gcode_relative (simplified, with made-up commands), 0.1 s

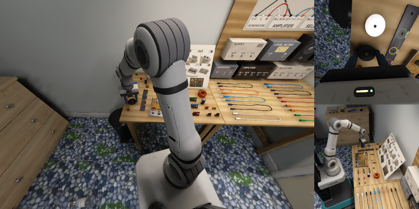R 505 184 19, -1 1 -100, 0 -100 -1, 54. Base. Head -14 50. Camera -2 132 552, 62 -15 -77, -24 -97 0

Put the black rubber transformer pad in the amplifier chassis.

G91 G1 X0.0 Y-0.5 Z7.9 A0.0 B0.0 C0.2 S45.2
